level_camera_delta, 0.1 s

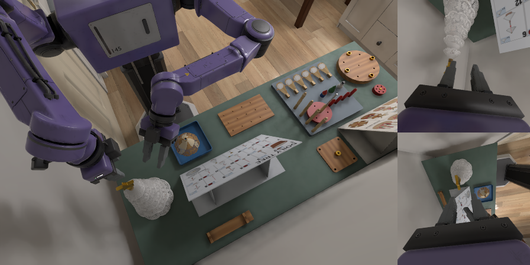R -233 513 128, 0 100 -1, -43 1 90, 36. L -164 612 175, -28 71 -65, 92 0 -40, 36. Camera 973, -5 92 39, 100 6 0

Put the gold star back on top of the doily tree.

R505480511500500500500 L500500500
